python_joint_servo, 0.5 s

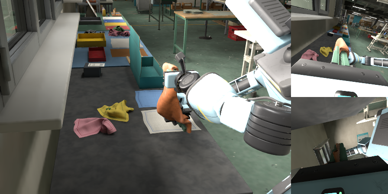R joints 69 28 -41 90 121 -79 108, 460 -39 130, -37 91 -20, -93 -38 0, 4. L joints 137 41 -104 112 -128 -2 -129, 532 -24 365, 34 -94 -9, -94 -34 -1, 4. Torso joints 396. Base. Camera 553 1015 710, 6 -92 -40, -100 -7 2
right.servo_j([1.202, 0.492, -0.724, 1.565, 2.116, -1.383, 1.884])
right.gripper.move(0.004)
left.servo_j([2.387, 0.709, -1.807, 1.953, -2.240, -0.031, -2.254])
left.gripper.move(0.004)
torso.move(0.396)
base.move(0.000, 0.000, 0.000)

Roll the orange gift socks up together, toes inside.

right.servo_j([1.203, 0.491, -0.724, 1.563, 2.116, -1.384, 1.883])
right.gripper.move(0.026)
left.servo_j([2.388, 0.709, -1.808, 1.953, -2.240, -0.032, -2.254])
left.gripper.move(0.000)
